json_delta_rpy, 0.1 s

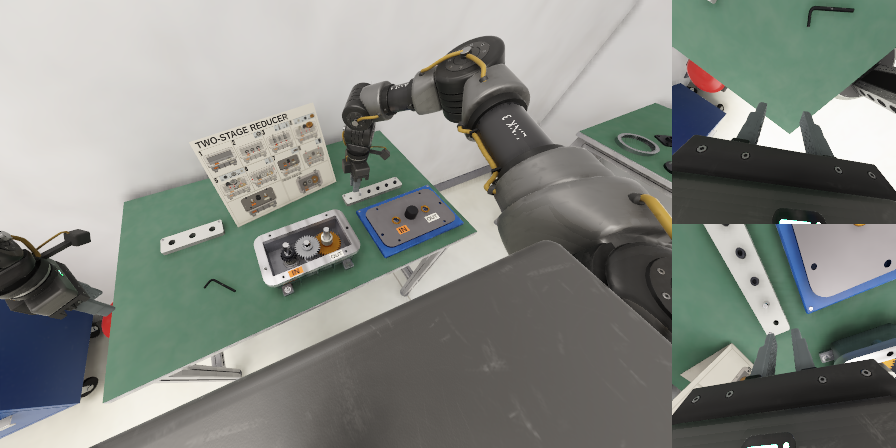R 607 -302 100, -1 1 -100, -99 14 1, 22. L 430 380 192, 0 -1 -100, -85 -53 0, 48. Base. Camera 117 -28 671, 52 -22 -82, -38 -92 0

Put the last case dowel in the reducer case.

{"right": {"position": {"x": 5.0, "y": -9.4, "z": -1.7}, "grip": 0.22}}
